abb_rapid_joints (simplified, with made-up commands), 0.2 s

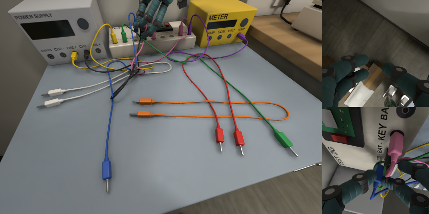R joints 76 39 -71 55 -60 53 6, 619 -66 86, 15 66 -74, -97 -6 -25, 16, tips 0 -7 144, 12 39 146, -12 14 147. L joints 111 88 -104 108 -92 83 -18, 449 424 240, 14 31 -94, 53 -82 -20, 18, tips 0 18 146, 12 -18 147, -12 -17 147. Torso joints 485. Base. Head -15 52. Camera 180 -19 234, 59 -15 -79, -25 -97 0
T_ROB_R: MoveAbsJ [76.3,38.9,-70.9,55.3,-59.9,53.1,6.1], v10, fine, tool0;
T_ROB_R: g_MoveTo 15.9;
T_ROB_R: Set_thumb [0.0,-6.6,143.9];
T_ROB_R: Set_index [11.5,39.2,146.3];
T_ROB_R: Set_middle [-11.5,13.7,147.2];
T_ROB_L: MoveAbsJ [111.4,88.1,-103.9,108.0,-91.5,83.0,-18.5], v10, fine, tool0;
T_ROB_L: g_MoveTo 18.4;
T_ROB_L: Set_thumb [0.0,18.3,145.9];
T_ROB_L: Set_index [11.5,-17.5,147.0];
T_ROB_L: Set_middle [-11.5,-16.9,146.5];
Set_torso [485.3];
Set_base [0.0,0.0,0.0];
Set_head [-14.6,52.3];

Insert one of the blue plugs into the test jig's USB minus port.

T_ROB_R: MoveAbsJ [76.6,39.0,-71.4,55.7,-60.5,52.7,6.6], v10, fine, tool0;
T_ROB_R: g_MoveTo 1.0;
T_ROB_R: Set_thumb [0.0,3.3,139.2];
T_ROB_R: Set_index [11.5,39.3,146.3];
T_ROB_R: Set_middle [-11.5,-3.5,140.1];
T_ROB_L: g_MoveTo 18.2;
T_ROB_L: Set_thumb [0.0,18.1,145.9];
T_ROB_L: Set_index [11.5,-18.2,146.9];
T_ROB_L: Set_middle [-11.5,-16.8,146.6];
Set_head [-14.4,52.3];
